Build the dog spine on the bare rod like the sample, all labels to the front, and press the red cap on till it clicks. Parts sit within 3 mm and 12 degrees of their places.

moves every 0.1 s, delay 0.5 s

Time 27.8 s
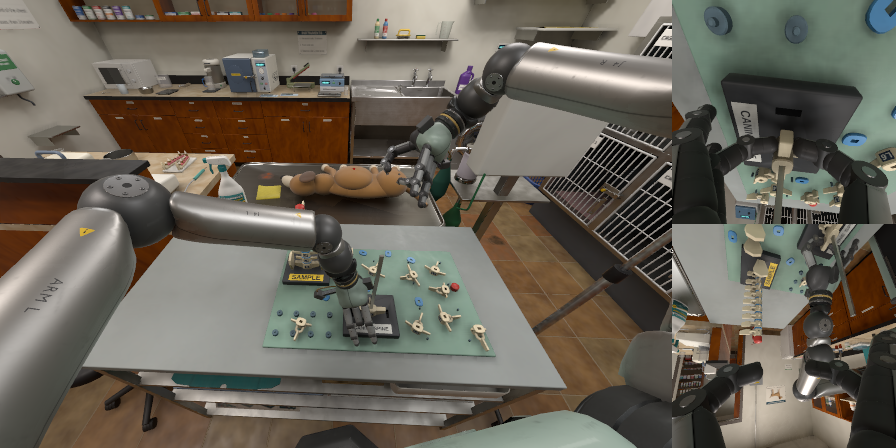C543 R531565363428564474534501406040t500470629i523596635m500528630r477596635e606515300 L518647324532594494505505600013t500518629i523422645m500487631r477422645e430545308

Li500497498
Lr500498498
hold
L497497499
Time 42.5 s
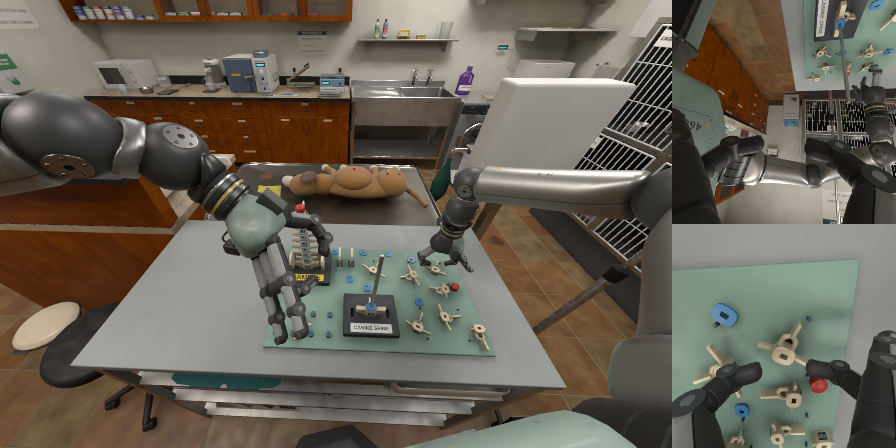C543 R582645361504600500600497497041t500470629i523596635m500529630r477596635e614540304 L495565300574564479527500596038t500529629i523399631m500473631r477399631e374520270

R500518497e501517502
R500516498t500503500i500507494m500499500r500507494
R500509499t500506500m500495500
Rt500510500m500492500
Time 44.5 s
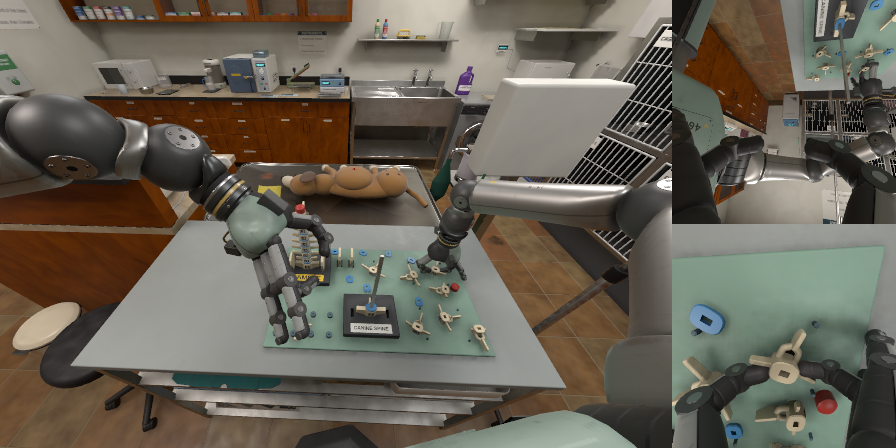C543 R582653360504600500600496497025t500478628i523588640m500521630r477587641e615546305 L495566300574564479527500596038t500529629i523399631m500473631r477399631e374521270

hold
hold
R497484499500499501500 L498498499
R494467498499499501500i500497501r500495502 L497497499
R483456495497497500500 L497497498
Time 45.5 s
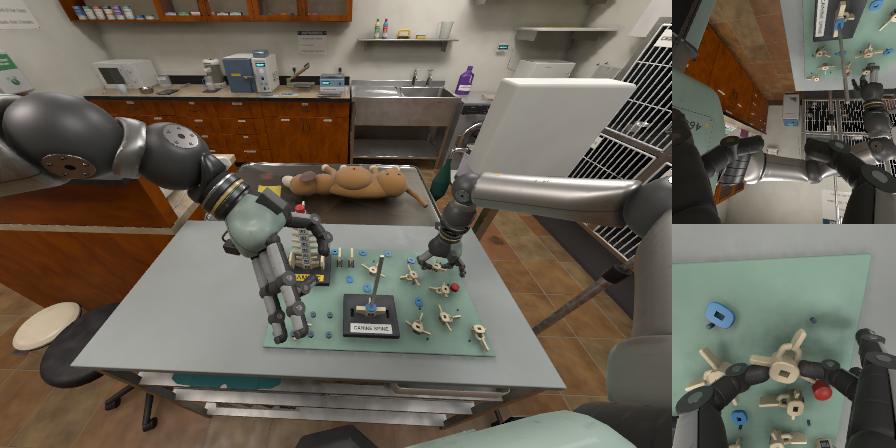C543 R581646360503600499600497498025t500478629i523581644m500521630r477579644e615543304 L494565300574564479527500596038t500529629i523399631m500473631r477399631e374521270

R466452473503489501500e490463490 L500499498
R467452473504489502500e491463486
R467453472503490502500e489465486
R466455472502491501500e485466486
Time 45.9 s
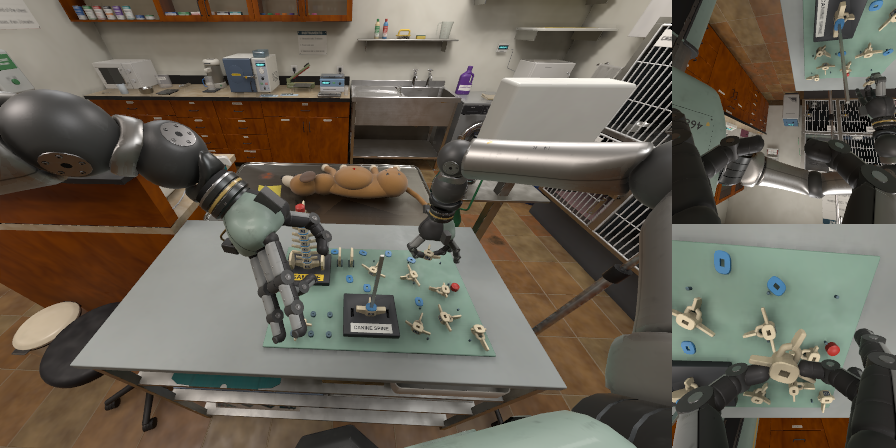C543 R566626356504600493599496511025t500478629i523579645m500521630r477578645e608530307 L494565300574564479527500596038t500529629i523399631m500473631r477399631e374520269

R463456471502491501500e481465485
R463459470501491501500e480470488
R464464470500492500500e479474491
R467472472499494500500e476474489
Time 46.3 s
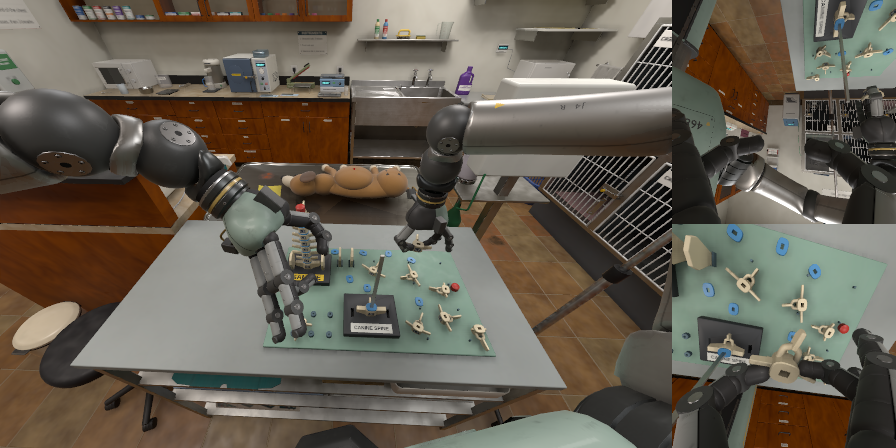C543 R550604346504600499596496527025t500478629i523578645m500521630r477578645e604513302 L494565300574564479528500596038t500529629i523399631m500473631r477399631e374520270

R475488479499495500500e481482493
R486502487499497500500e489495501
R494505494
hold
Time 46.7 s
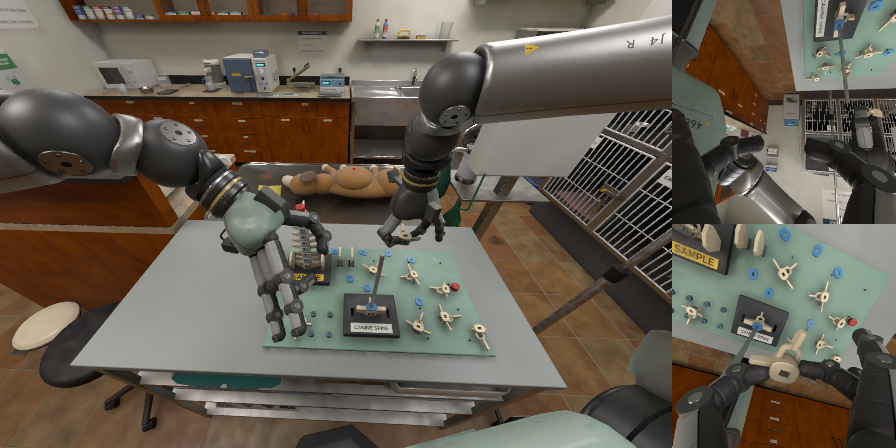C543 R535585333503600503592496540025t500478629i523578645m500521630r477578645e597498295 L494565300574564479528500596038t500529629i523399631m500473631r477399631e374520270

hold
hold
hold
hold
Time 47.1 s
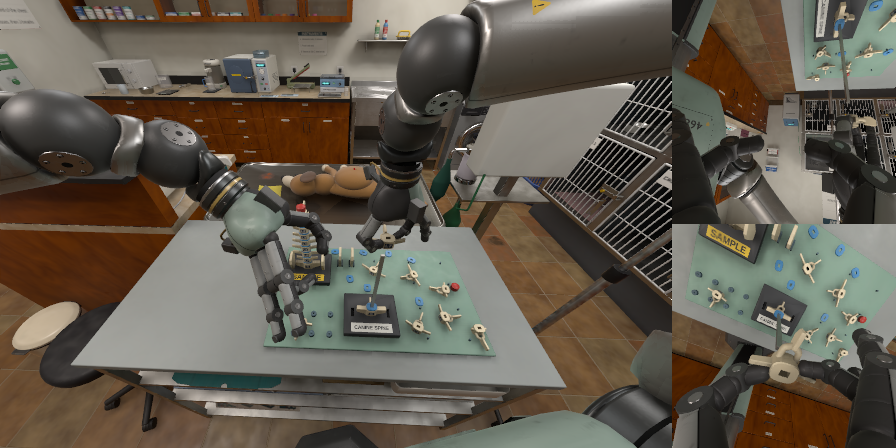C543 R524579325504600502588496547025t500478629i523578645m500521630r477578645e590490293 L494565300574564479527500596038t500529629i523399631m500473631r477399631e375520270

R500507499500502499500
R499513499499503498500
R499513499
R500509499
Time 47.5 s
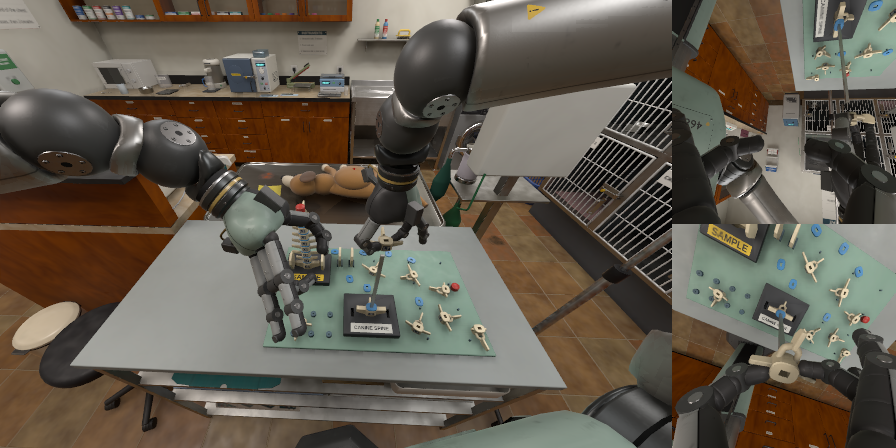C543 R523580324503600502588496547025t500478629i523578645m500521630r477578645e589490293 L494565300574564479527500596038t500529629i523399631m500473631r477399631e374520270

R501508498
R501508498
R501505499
hold
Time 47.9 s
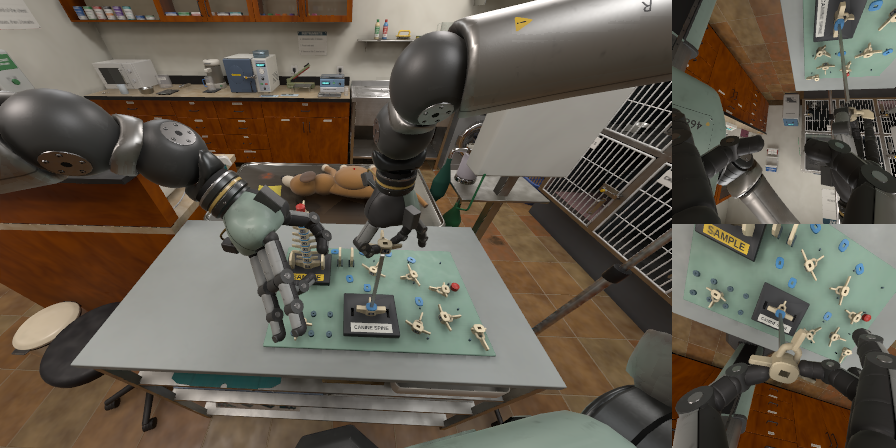C543 R523583324505600501589496545025t500478629i523578645m500521630r477578645e588491295 L494565300574564479527500596038t500529629i523399631m500473631r477399631e374520270

hold
hold
hold
hold
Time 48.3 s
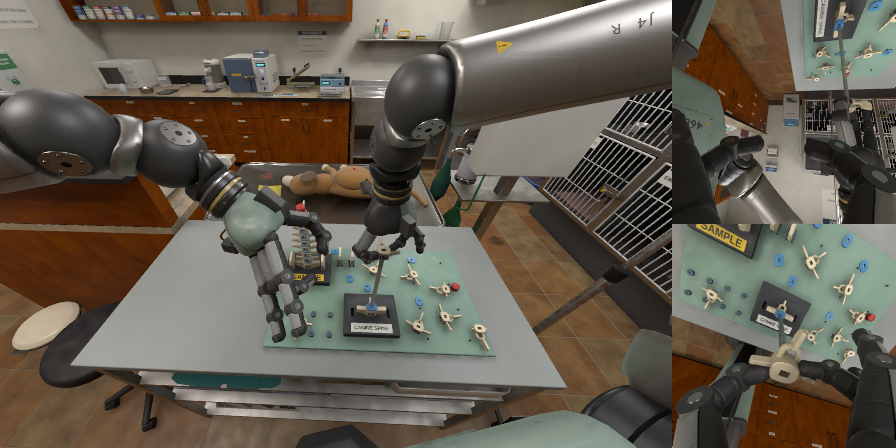C543 R523587324505600501589495544025t500478629i523578645m500521630r477578645e588493297 L494565300574564479527500596038t500529629i523399631m500473631r477399631e374520270

hold
R501500499
hold
hold
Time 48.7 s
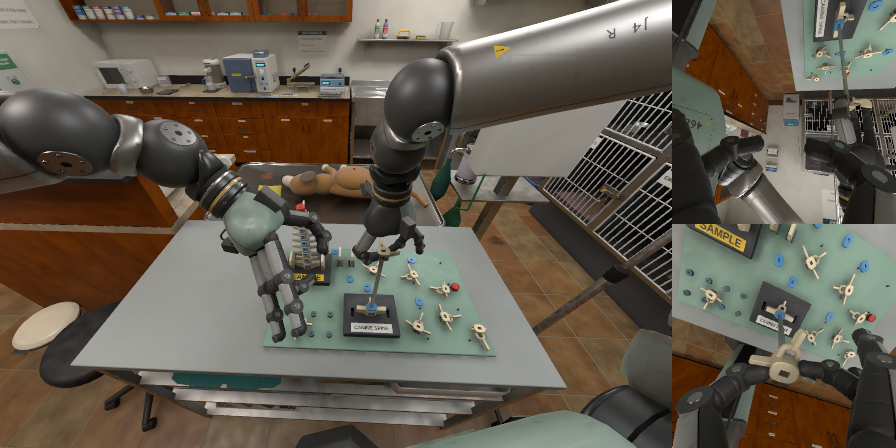C543 R523588324505600501589495544025t500478629i523578645m500521630r477578645e588493297 L494565300574564479527500596038t500529629i523399631m500473631r477399631e374520270

R501510499494501496500
R501522499486501492500t500503499i500499500m500492496
R500529500479502489500m500493496
R501531500474502487500i500501499m500494497r500501500
R501536500476501488500t500503499i500503499r500502499e443523529
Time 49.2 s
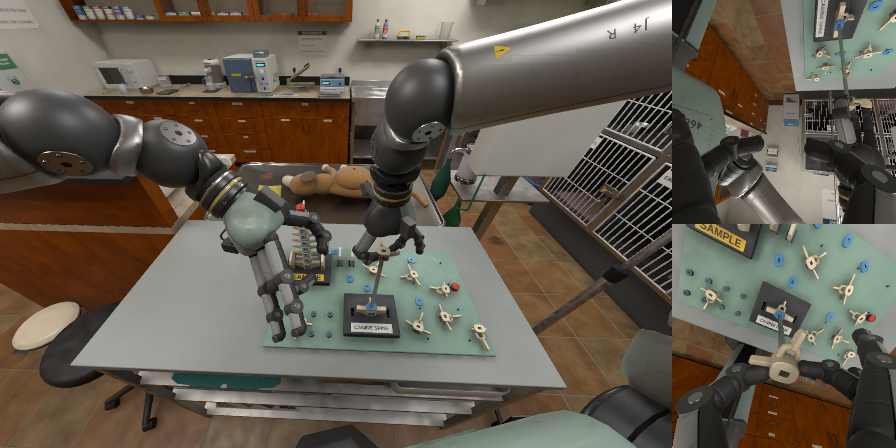C543 R523588324505600501589495545025t500478629i523578645m500521630r477578645e588493297 L494565300574564479527500596038t500529629i523399631m500473631r477399631e374520270

R501540500483501491500i500504498m500495498r500503499
R501544499492501495500i500504498r500504498
R501549499t500503499i500503498r500504498
R502551500i500503498r500504498
